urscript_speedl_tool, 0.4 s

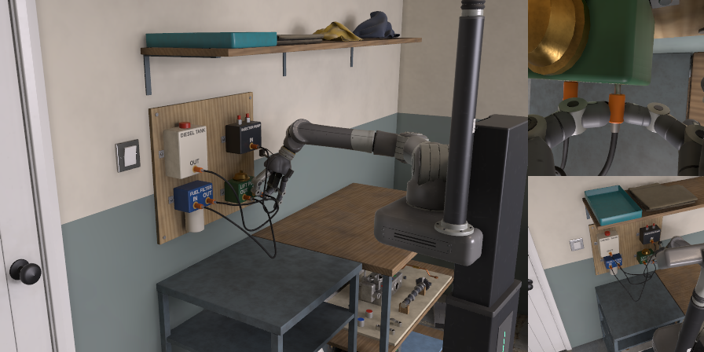R -25 598 1936, -55 83 -9, 51 42 75, 8, tips 0 -17 155, 30 100 175, 0 15 159, -30 95 177. Camera 1600, 0 26 97, 100 1 0

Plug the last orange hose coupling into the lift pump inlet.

speedl(in_tool([0.029, -0.001, 0.011, 0.00, 0.00, 0.00]), a=5)
rq_move(255)
set_thumb([0.000, 0.005, -0.006])
set_index([0.000, 0.000, 0.000])
set_middle([0.000, 0.004, 0.010])
set_ring([0.000, 0.000, 0.000])
